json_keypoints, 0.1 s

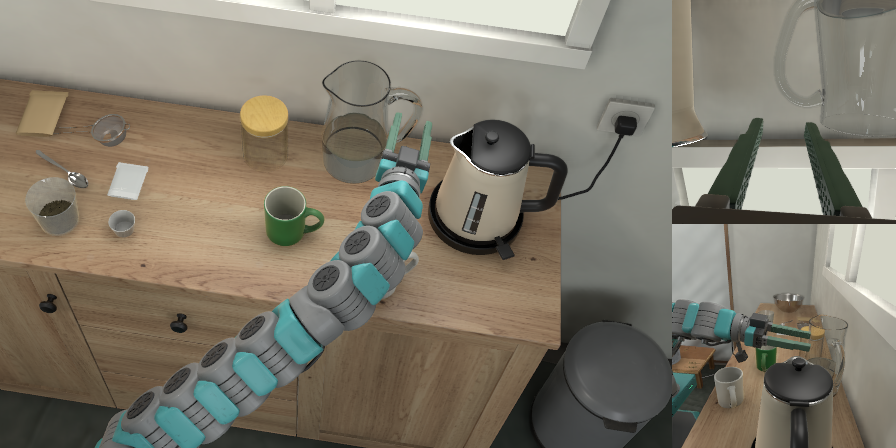R 772 -354 1016, 99 -1 -13, 3 99 13, 43. Camera -209 -355 2172, 54 7 -84, 19 -98 5
{"arm": {"points": [653.2, -352.3, 1031.1, 771.4, -384.9, 1012.0, 773.1, -322.5, 1019.9]}}

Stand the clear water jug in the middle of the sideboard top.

{"arm": {"points": [655.5, -352.5, 1028.9, 773.6, -385.2, 1009.9, 775.4, -322.8, 1017.8]}}
